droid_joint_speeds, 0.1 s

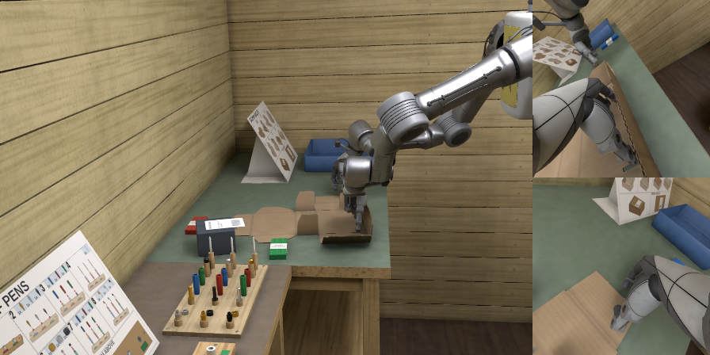R joints 19 28 -31 90 8 -83 101, 630 -312 31, 10 29 -95, 45 -86 -22, 22, tips 15 24 122, 17 78 123, 7 47 80, -11 44 71. L joints 65 30 -105 90 59 -16 8, 554 -29 14, 1 -1 -100, -14 99 -1, 72, tips 9 9 132, 17 -111 134, 6 -47 80, -11 -43 72. Torso joints 913. Base. Camera 500 1900 720, 17 -95 -27, -99 -16 -5

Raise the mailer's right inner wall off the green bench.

[0.00, 0.00, 0.00, 0.00, 0.00, 0.00, 0.00, 0.78, 0.000, 0.000, 0.000, 0.000, 0.000, 0.000, 0.000, 0.000, 0.000, 0.000, 0.000, 0.000, 0.00, 0.00, 0.00, 0.00, 0.00, 0.00, 0.00, 0.45, 0.000, 0.000, 0.000, 0.000, 0.000, 0.000, 0.000, 0.000, 0.000, 0.000, 0.000, 0.000, 0.000, 0.000, 0.000, 0.00]
